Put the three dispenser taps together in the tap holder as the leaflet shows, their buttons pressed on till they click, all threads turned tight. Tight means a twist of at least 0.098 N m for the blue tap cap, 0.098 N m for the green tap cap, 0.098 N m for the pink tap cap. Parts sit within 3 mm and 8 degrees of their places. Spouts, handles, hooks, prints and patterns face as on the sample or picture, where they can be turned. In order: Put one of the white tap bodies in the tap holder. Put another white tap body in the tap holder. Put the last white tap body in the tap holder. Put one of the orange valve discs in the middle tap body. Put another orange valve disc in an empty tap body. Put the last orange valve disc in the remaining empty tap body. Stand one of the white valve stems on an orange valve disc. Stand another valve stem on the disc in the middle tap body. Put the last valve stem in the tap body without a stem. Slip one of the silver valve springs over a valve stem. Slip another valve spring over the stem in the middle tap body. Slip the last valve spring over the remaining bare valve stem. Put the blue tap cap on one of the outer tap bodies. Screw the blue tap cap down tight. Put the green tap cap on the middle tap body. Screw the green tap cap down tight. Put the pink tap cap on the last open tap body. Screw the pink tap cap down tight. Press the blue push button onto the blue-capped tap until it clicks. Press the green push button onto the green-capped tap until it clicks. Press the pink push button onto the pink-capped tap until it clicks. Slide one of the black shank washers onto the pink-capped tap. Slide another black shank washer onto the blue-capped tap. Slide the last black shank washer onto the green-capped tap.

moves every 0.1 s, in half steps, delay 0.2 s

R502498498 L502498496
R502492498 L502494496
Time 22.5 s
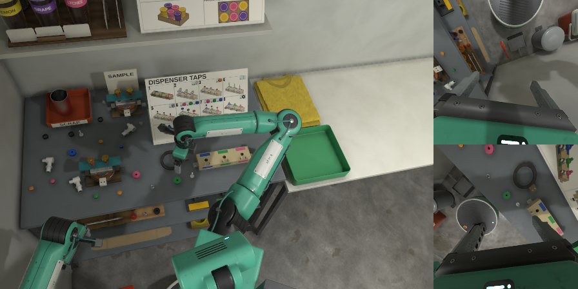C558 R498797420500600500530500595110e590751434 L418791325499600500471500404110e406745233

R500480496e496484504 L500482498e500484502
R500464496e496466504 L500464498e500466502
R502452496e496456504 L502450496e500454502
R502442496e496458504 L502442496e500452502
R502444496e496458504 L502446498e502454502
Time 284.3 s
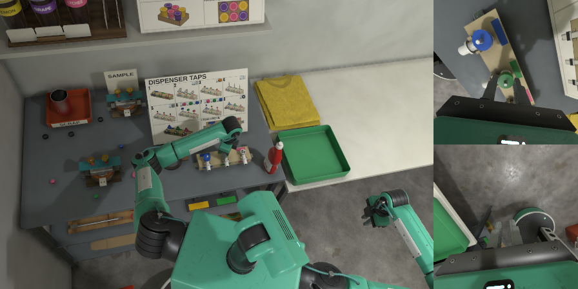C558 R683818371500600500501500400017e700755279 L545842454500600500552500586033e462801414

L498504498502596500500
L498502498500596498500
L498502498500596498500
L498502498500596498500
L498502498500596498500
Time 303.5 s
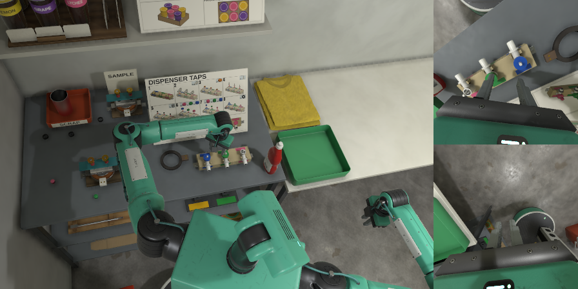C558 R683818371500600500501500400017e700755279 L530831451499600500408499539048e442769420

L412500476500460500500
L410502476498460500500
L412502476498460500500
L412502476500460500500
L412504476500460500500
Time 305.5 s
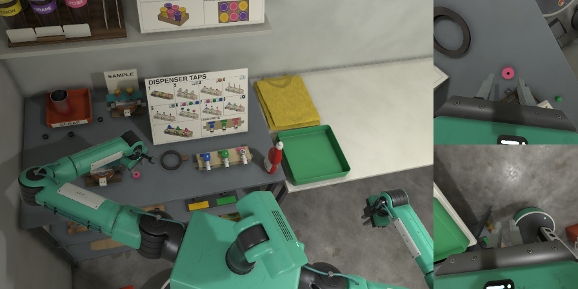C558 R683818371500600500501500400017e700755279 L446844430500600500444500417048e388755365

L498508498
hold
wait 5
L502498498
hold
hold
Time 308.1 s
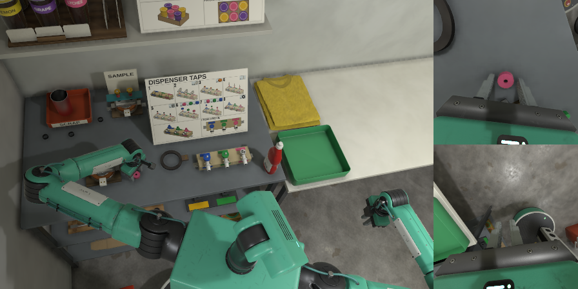C558 R683818371500600500501500400017e700755279 L445856429499600500447499415048e389759368

hold
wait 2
L500486500
L500472500500498500500
L504454498502488500500
L512444499502476500500
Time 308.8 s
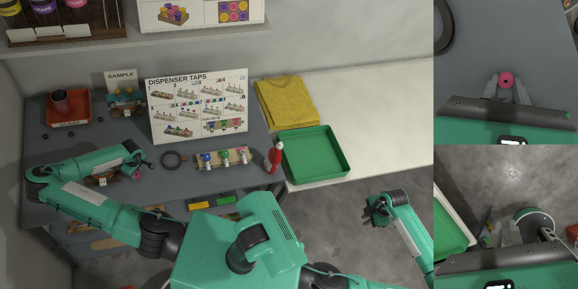C558 R683818371500600500501500400017e700755279 L445855429499600500447499415033e389758368

L530438505502468500500
L549440509500464500500
L567448513500462500500
L575460514500462500500e523512551
L581468515502462500500
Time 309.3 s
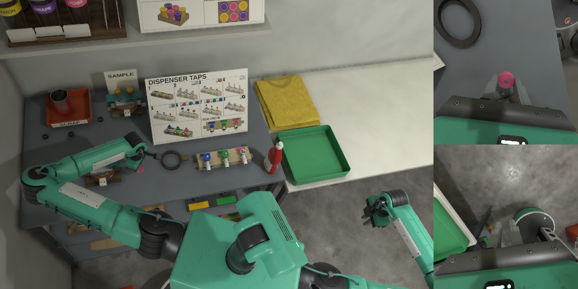C558 R683817371500600500501500400017e700755279 L453840431499600501470500405033e390758370

L581472517502462500500
L583478515502462500500
L583482515502462498500
L583484517502462498500
L583486517502462498500
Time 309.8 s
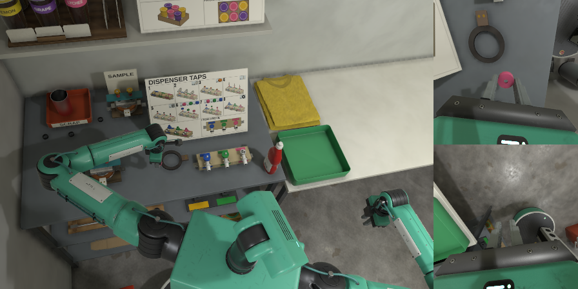C558 R683818371500600500501500400017e700755279 L474833435499600502505502400033e399762386

L583488517502462498500
L583488517502460500500
L585488517502460500500
L585490515502462498500e566512558
L583490515502462498500
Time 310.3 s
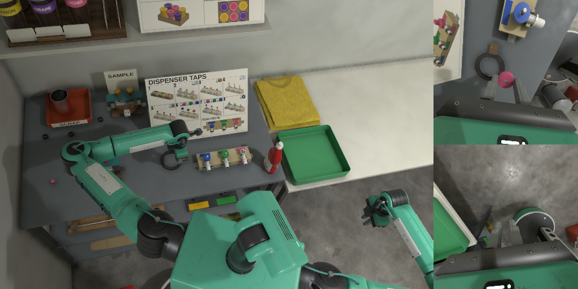C558 R683818371500600500501500400017e700755279 L496830441499600503539503408033e414768402

L583490517502462498500
L585492517504462498500
L583494517504462498500
L583494517502462498500
L583494517502462498500
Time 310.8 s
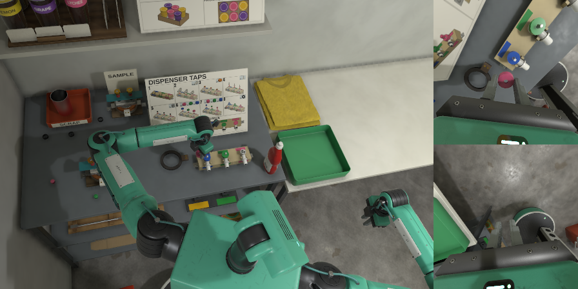C558 R683818371500600500501500400017e700755279 L519828445499600505568505427033e433772415

L583494517502462496500
L583496517504462496500
L583498517504462498500
L583498517502462498500
L585500517502462496500
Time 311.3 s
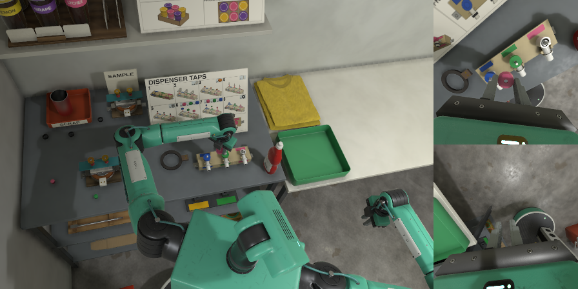C558 R683818371500600500501500400017e700755279 L541827450498600507589504455033e454775423

L581504517502462496500
L571508516504466496500
L557512514504472496500
L537518510502478498500
L521522506500484498500
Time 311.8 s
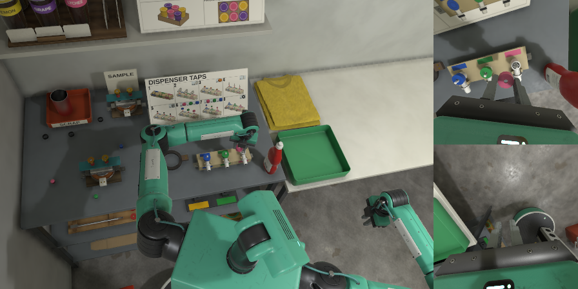C558 R683818371500600500501500400017e700755279 L562829455498600508599503486033e475777426

L510518501500490498500
L502512498500494500500
hold
hold
hold
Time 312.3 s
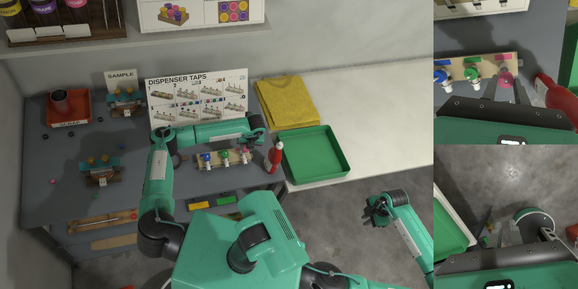C558 R683818371500600500501500400017e700755279 L567833456498600508600502498033e479780425

hold
L496498500
L494498499
hold
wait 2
L496500500502500498500
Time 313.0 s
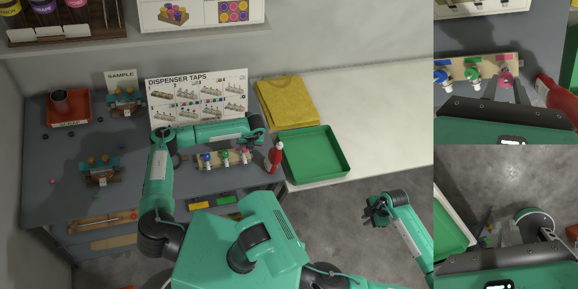C558 R683818371500600500501500400017e700755279 L567833457498600508600503498033e478779425

L494504501502500500500
L492506501502500500500
L494508501502500500500
L496508502
L498508500
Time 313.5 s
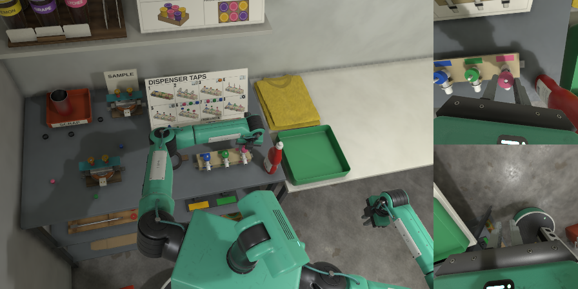C558 R683818371500600500501500400017e700755279 L566835457498600510600503498033e477780425

L498508500
L498510500
L498510500
L498508500
L496508500
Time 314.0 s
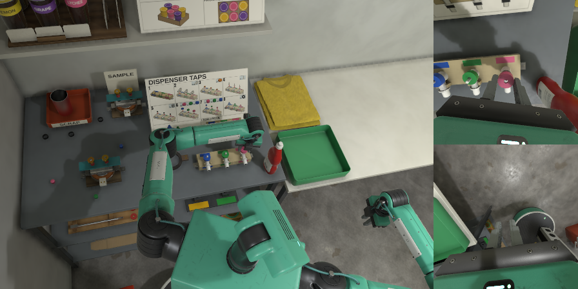C558 R683818371500600500501500400017e700755279 L566838457498599510600503498033e478781425

L496510500
L496510500
L498508500
L498508500
L498506500
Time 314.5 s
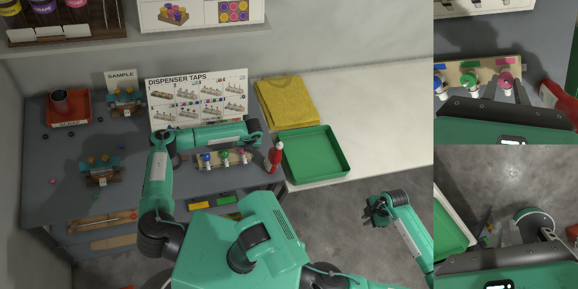C558 R683818371500600500501500400017e700755279 L566841458498600510600503498033e478783424

L496506500496500500500
L496506502490500497500
L498498498502500500500
hold
hold
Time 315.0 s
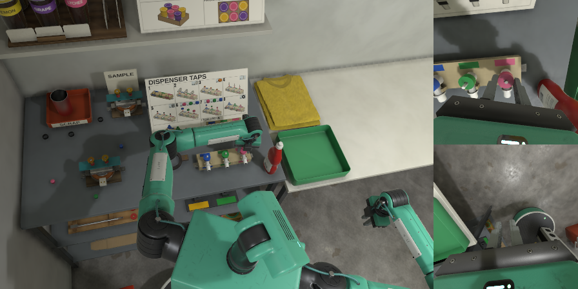C558 R683818371500600500501500400017e700755279 L566841458499600508600502498033e478783424

hold
hold
hold
L496500502494500497500
L496502504488500497500
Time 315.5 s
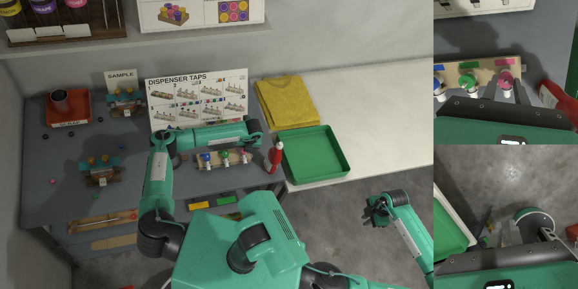C558 R683818371500600500501500400017e700755279 L566841458498599510600502498033e478783424

L496504504486500496500
L498504502488500497500
hold
hold
L498504500498500500500
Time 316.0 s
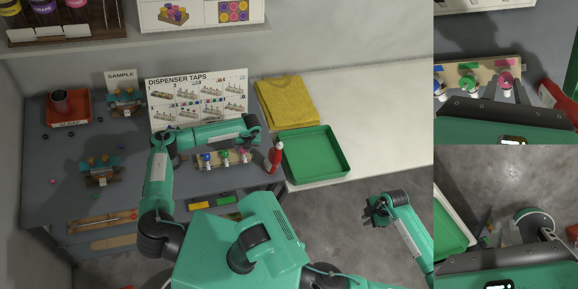C558 R683818371500600500501500400017e700755279 L566841459501600501600499498033e478783424

hold
hold
hold
L496504498500504500500
L496504498500524500500
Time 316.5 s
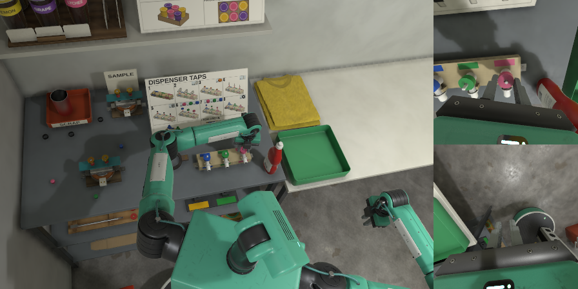C558 R683818371500600500501500400017e700755279 L566841459501600500600499498033e479783424

L496502500500548500500
L496502500500572500500
L496500498500590500500
L496498498500598500500
L496498498500598500500
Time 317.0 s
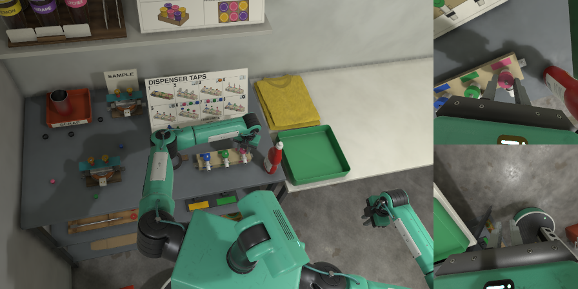C558 R683818371500600500501500400017e700755279 L566842459501600500587499451033e478781425

L496500500500598498500
L496502500500598498500
L496504500500598500500
L498504498500598500500
L498504498500598500500
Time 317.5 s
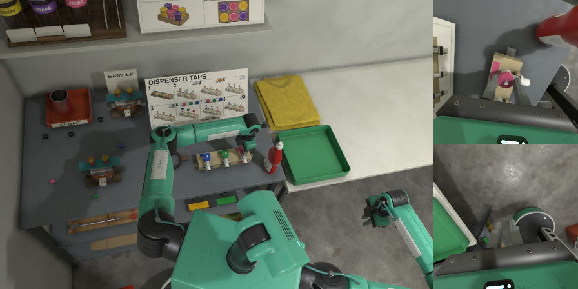C558 R683818371500600500501500400017e700755279 L565842459500600499517499402033e479778426

L496502498500598500500
L496502500500598500500
L496504500500598500500
L496502498500598500500
L496502498500598500500
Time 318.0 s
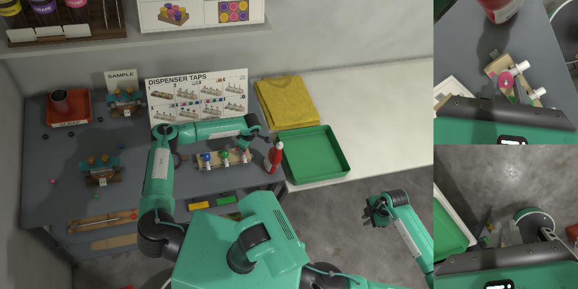C558 R683818371500600500501500400017e700755279 L565842460499600500435499424033e479775427

L498502500500598500500
L498502500500598500500
L498502498500598500500
L496502498500598500500
L496502498500598500500
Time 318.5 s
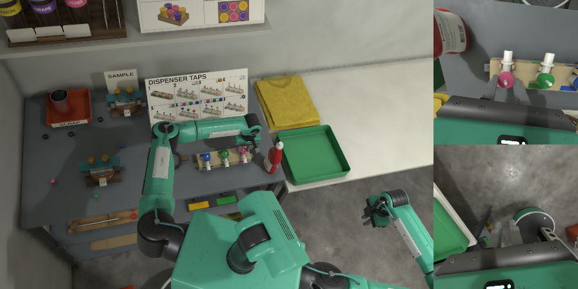C558 R683818371500600500501500400017e700755279 L566842460499600500400499503033e479772427

L496502498500594500500
L496502498500578500500
L496504498500556502500
L496504498500528502500
hold
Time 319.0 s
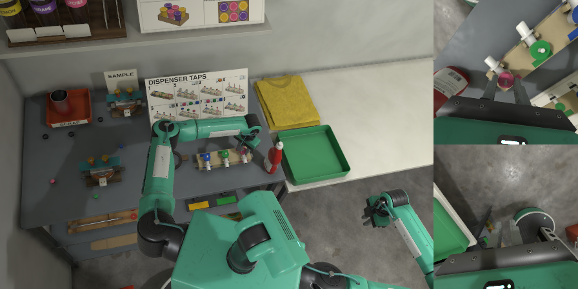C558 R683818371500600500501500400017e700755279 L566842460499600501428499569033e480770428

hold
L498498500500500500500
hold
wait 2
L496498498500500500510
L496498498500500500508
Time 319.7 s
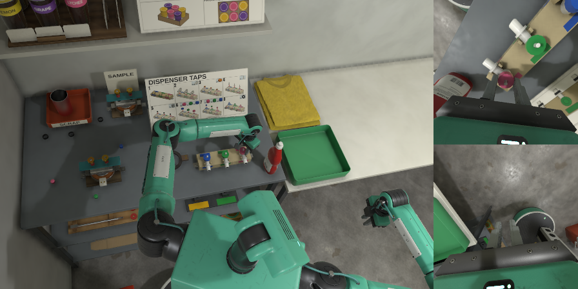C558 R683818371500600500501500400017e700755279 L566842460499600501431499572033e480770428

hold
hold
L498498498500496500500
L498500498500476500500
L496500498500450500500
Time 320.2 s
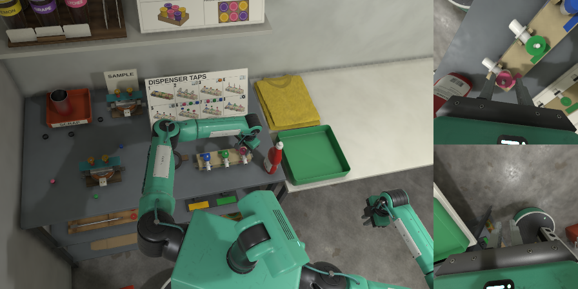C558 R683818371500600500501500400017e700755279 L566842460499600501431498572041e480770428

L496500498500424500500
L496498498500404500500
L496498498500394500500
L496498498500392500500
L498498498500392500500
